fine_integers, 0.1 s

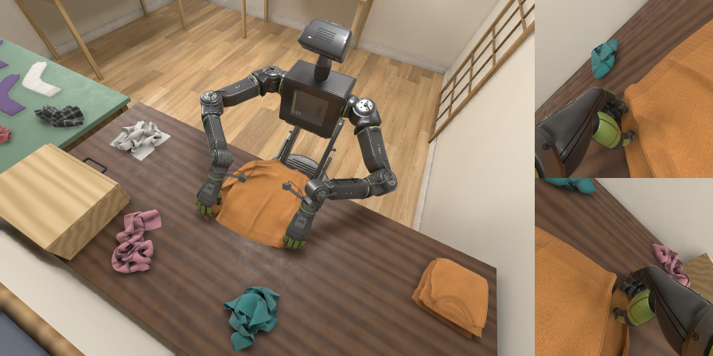R 652 -140 17, 0 0 -100, 100 0 0, 35, tips 15 22 124, 21 72 125, 4 72 125, -13 73 122, -27 74 109. L 605 180 16, 1 0 -100, -100 1 -1, 36, tips 15 -21 124, 21 -72 125, 4 -72 125, -13 -72 121, -28 -74 109. Base. Camera 955 217 886, -51 -23 -83, -48 88 5
65230,-14001,1675,-22196,-22229,13,3506,1501,2205,12423,2090,7193,12500,385,7230,12503,-1265,7257,12176,-2744,7438,10918,60501,18026,1582,-22052,22286,-35,3627,1504,-2089,12406,2085,-7228,12550,357,-7203,12519,-1276,-7246,12146,-2782,-7441,10909,0,0,0

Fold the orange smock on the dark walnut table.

65218,-13948,1275,-22196,-22231,50,3571,1485,2143,12438,2088,7208,12495,388,7236,12501,-1262,7261,12173,-2738,7455,10918,60464,18089,1187,-22075,22295,36,3589,1523,-2125,12492,2079,-7214,12576,472,-7300,12517,-1273,-7251,12143,-2778,-7459,10909,-2,-9,2
